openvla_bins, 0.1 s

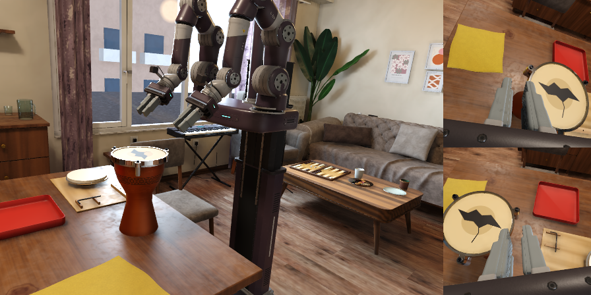R -289 -135 1161, -51 74 -43, -85 -34 41, 17. L -126 -68 965, -67 71 -24, -64 -38 66, 17. Base. Camera 575, 8 -97 -24

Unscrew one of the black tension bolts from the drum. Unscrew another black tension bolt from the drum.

135 133 126 138 125 121 47 121 132 128 135 133 117 47 128 128 128
